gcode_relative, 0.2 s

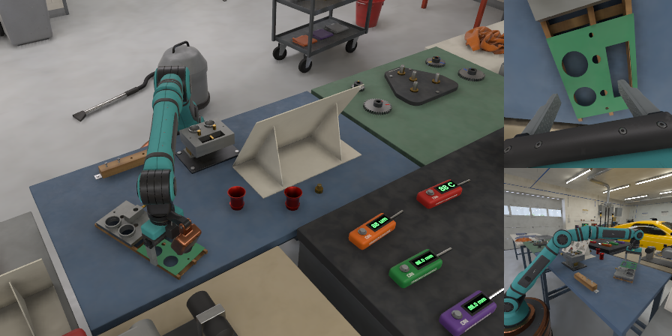R 998 -95 42, 0 0 -100, -69 73 0, 92. Base. Camera 1912 -6 1030, -77 12 -62, 16 99 0

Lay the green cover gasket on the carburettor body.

G91 G1 X-1.0 Y1.7 Z-10.5 A0.0 B0.0 C0.5 S91.8
